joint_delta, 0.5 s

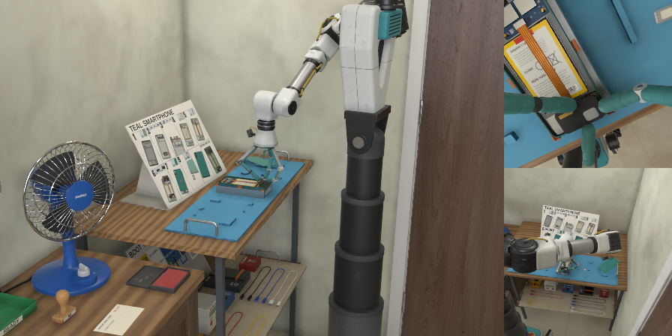R joints 76 51 -125 118 54 -54 -137, 418 -219 29, 2 2 -100, -79 -62 -3, 26, tips 0 -20 167, 17 9 167, -16 10 167. Torso joints 547. Base. Camera -507 1681 809, 43 -84 -32, -89 -46 1

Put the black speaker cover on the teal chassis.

R489494494500458490516485t500504499i496499498m503497498
